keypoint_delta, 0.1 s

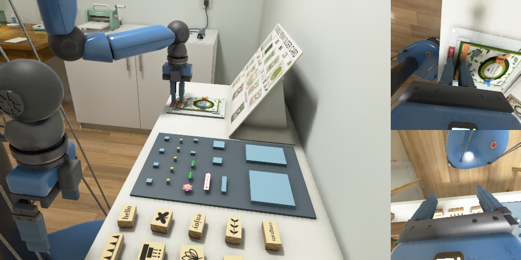R -215 357 304, -8 100 1, 6 0 100, 94. L -48 399 880, 0 100 0, 99 0 -13, 17. Base. Camera 1226, 2 52 86, 100 -4 0

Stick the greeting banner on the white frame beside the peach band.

R500500500 L501502500494501500503500499 B500500500
